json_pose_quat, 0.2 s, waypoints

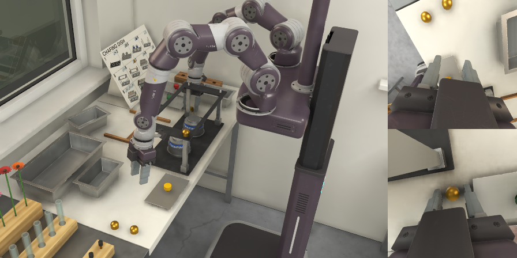R 472 -258 797, -1 21 -98, 100 1 -1, 45. L 369 424 922, 7 12 -99, 86 -50 0, 46. Base. Camera -204 1395 1861, 31 -77 -55, -92 -39 4
{"right": {"position": [0.472, -0.258, 0.797], "rotation": [0.076, -0.701, -0.705, -0.071], "gripper": 0.045}, "left": {"position": [0.369, 0.424, 0.922], "rotation": [0.033, -0.865, -0.497, -0.058], "gripper": 0.046}, "base": [0.000, 0.000, 0.000]}

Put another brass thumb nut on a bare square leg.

{"right": {"position": [0.472, -0.257, 0.797], "rotation": [0.076, -0.701, -0.705, -0.072]}, "left": {"position": [0.382, 0.481, 0.886], "rotation": [0.053, -0.797, -0.598, -0.068]}}
